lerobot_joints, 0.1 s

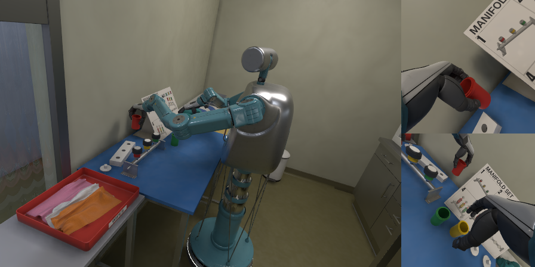R joints 46 34 -54 129 25 -95 56, 433 -114 168, 5 1 -100, 98 17 5, 75, tips 15 2 124, 21 92 125, 4 92 125. L joints 67 19 -63 71 30 -52 39, 676 90 164, 26 -6 -96, -94 22 -27, 42, tips 15 -15 124, 22 -73 125, 4 -71 125. Torso joints 382. Base. Camera 3 1214 724, 22 -88 -41, -93 -31 17
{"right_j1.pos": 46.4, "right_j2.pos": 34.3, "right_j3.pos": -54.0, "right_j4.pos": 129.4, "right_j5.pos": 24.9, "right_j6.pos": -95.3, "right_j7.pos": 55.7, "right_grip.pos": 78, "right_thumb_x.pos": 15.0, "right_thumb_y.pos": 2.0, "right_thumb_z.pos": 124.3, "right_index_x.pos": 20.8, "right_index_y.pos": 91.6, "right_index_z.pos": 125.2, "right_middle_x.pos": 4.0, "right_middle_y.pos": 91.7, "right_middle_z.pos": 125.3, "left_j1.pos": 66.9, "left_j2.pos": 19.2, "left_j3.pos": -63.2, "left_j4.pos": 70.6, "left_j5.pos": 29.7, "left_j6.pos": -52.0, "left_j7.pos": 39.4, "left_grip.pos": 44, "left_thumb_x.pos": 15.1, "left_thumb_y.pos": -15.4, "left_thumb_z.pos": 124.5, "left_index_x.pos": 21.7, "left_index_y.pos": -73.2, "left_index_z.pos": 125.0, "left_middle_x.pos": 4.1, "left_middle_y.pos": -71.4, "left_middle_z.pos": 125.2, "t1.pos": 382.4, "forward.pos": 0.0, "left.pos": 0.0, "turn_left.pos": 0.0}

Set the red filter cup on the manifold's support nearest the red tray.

{"right_j1.pos": 46.5, "right_j2.pos": 34.3, "right_j3.pos": -54.0, "right_j4.pos": 129.4, "right_j5.pos": 24.9, "right_j6.pos": -95.4, "right_j7.pos": 55.7, "right_grip.pos": 78, "right_thumb_x.pos": 15.1, "right_thumb_y.pos": 2.1, "right_thumb_z.pos": 124.3, "right_index_x.pos": 20.7, "right_index_y.pos": 91.8, "right_index_z.pos": 125.2, "right_middle_x.pos": 4.1, "right_middle_y.pos": 91.9, "right_middle_z.pos": 125.3, "left_j1.pos": 66.6, "left_j2.pos": 23.8, "left_j3.pos": -62.3, "left_j4.pos": 77.7, "left_j5.pos": 30.6, "left_j6.pos": -56.1, "left_j7.pos": 41.1, "left_grip.pos": 28, "left_thumb_x.pos": 16.2, "left_thumb_y.pos": -35.9, "left_thumb_z.pos": 120.5, "left_index_x.pos": 20.9, "left_index_y.pos": -60.1, "left_index_z.pos": 122.2, "left_middle_x.pos": 3.9, "left_middle_y.pos": -63.3, "left_middle_z.pos": 122.6, "t1.pos": 382.2, "forward.pos": 0.0, "left.pos": 0.1, "turn_left.pos": 0.0}
